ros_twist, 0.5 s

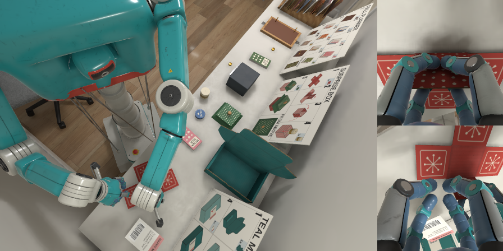R 483 -80 119, 10 24 -96, 62 74 25, 15, tips 0 -14 123, 13 0 123, 0 14 123, -14 0 123. L 543 11 47, 1 0 -100, 70 -72 1, 6, tips 0 10 122, 10 0 122, 0 -9 122, -9 0 122. Base. Camera 575 76 856, -29 21 -93, 41 91 8

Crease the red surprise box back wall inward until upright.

right_twist: {linear: {x: 0.027, y: -0.001, z: 0.033}, angular: {x: 0.07, y: 0.23, z: -0.17}}
right_gripper: {position: 0.016}
right_thumb: {thumb_x: 0.000, thumb_y: 0.000, thumb_z: 0.000}
right_index: {index_x: 0.000, index_y: 0.000, index_z: 0.000}
right_middle: {middle_x: 0.000, middle_y: 0.000, middle_z: 0.000}
right_ring: {ring_x: 0.000, ring_y: 0.000, ring_z: 0.000}
left_twist: {linear: {x: -0.006, y: 0.001, z: 0.109}, angular: {x: 0.00, y: 0.00, z: 0.07}}
left_gripper: {position: 0.022}
left_thumb: {thumb_x: 0.000, thumb_y: 0.012, thumb_z: 0.002}
left_index: {index_x: 0.014, index_y: 0.000, index_z: 0.002}
left_middle: {middle_x: 0.000, middle_y: -0.014, middle_z: 0.002}
left_ring: {ring_x: -0.014, ring_y: 0.000, ring_z: 0.002}
cmd_vel: {linear: {x: 0.000, y: 0.000}, angular: {z: 0.000}}
